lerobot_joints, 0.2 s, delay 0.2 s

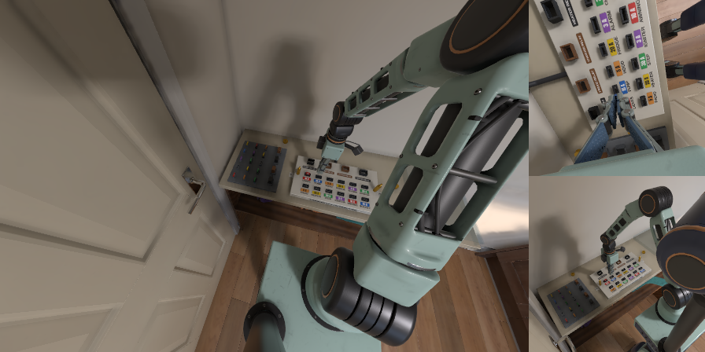R joints 8 33 17 115 -15 35 -71, 465 46 89, -1 1 -100, -100 0 1, 3. Torso joints 439. Base. Camera -14 154 702, 52 15 -84, 28 -96 0
{"j1.pos": 8.2, "j2.pos": 32.7, "j3.pos": 16.9, "j4.pos": 115.0, "j5.pos": -15.3, "j6.pos": 34.6, "j7.pos": -71.3, "grip.pos": 2, "t1.pos": 439.2, "forward.pos": 0.0, "left.pos": 0.0, "turn_left.pos": 0.0}

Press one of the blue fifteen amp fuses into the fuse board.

{"j1.pos": 7.7, "j2.pos": 35.2, "j3.pos": 15.7, "j4.pos": 115.3, "j5.pos": -17.2, "j6.pos": 31.8, "j7.pos": -71.7, "grip.pos": 0, "t1.pos": 439.3, "forward.pos": 0.0, "left.pos": -0.1, "turn_left.pos": 0.0}
